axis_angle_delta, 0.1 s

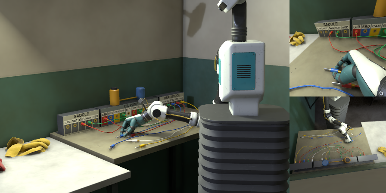R 539 -277 833, 46 53 -71, 74 -67 -2, 2, tips 15 34 124, 16 58 125, 6 44 71, -10 40 63, -21 39 57. Base. Camera 237 1723 1442, 9 -98 -20, -100 -9 -1

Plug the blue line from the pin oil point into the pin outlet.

position: 0.0 0.0 0.0; rotation: 0.07 1.00 0.01 0.1; gripper: 0.1; thumb: 0.1 1.2 -0.4; index: 0.1 -1.1 -0.4; middle: 0.0 0.0 -0.2; ring: 0.0 0.0 -0.1; little: 0.1 0.1 -0.2
base: 0.0 0.0 0.0
